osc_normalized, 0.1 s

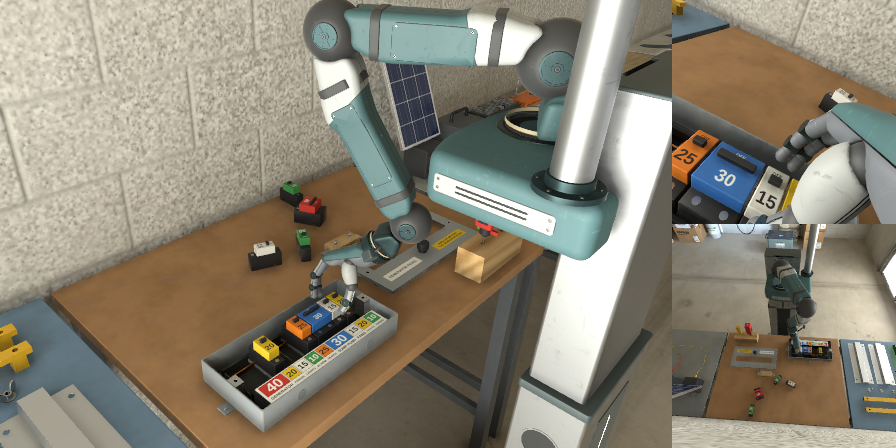R 344 172 878, 0 36 -93, 100 0 0, 57, tips 15 11 124, 21 82 125, 4 82 125. Base. Camera -295 839 1588, 59 -63 -50, -72 -69 2

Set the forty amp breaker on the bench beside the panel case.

[0.035, -0.120, 0.059, -0.004, -0.001, -0.101, -0.17, 0.000, 0.000, 0.000, 0.000, 0.000, 0.000, 0.000, 0.000, 0.000, 0.000, 0.000, 0.000]
